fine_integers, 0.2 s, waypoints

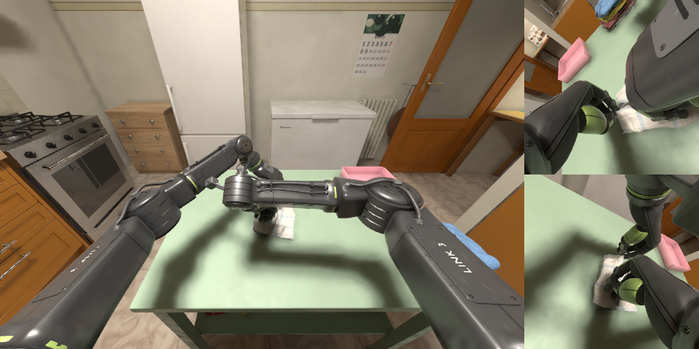R 492 26 864, 0 1 -100, 89 -46 0, 0, tips 13 67 115, 23 49 121, 3 44 122, -13 51 122, -27 52 109. L 594 -20 864, 5 0 -100, 3 100 0, 0, tips 16 -51 120, 23 -59 124, 5 -45 122, -13 -51 122, -28 -53 109. Base. Camera 111 2 1310, 81 2 -58, 2 -100 0
49199,2569,86443,-26770,-16328,-88,0,1334,6709,11508,2250,4876,12056,348,4373,12150,-1283,5080,12200,-2724,5244,10927,59364,-1958,86444,445,30946,-21,0,1611,-5126,12014,2338,-5871,12417,524,-4537,12231,-1278,-5136,12152,-2756,-5341,10880,0,0,0

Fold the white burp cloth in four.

49215,2575,86416,-26761,-16324,-60,0,1204,4579,12443,2409,5597,12267,202,4896,12458,-1278,5077,12196,-2719,5242,10929,59394,-1933,86362,442,30954,-17,0,2039,-7716,10304,2009,-4027,11626,484,-3955,11895,-1278,-5128,12153,-2747,-5337,10881,1,13,-3
